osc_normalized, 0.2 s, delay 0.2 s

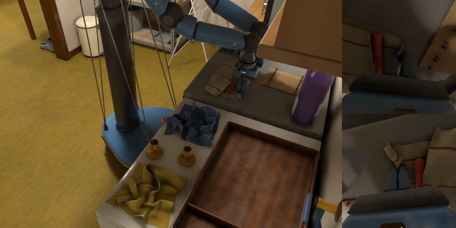R 589 -94 863, 0 0 -100, -100 1 0, 8. L 591 23 863, 0 -1 -100, 100 -1 0, 16. Base. Camera 757 -1108 1610, -33 66 -67, 89 45 0

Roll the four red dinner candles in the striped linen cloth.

[-0.007, 0.000, 0.000, 0.000, 0.000, 0.000, 0.89, -0.012, 0.001, 0.000, -0.004, -0.006, 0.001, 0.78, 0.000, 0.000, 0.000]
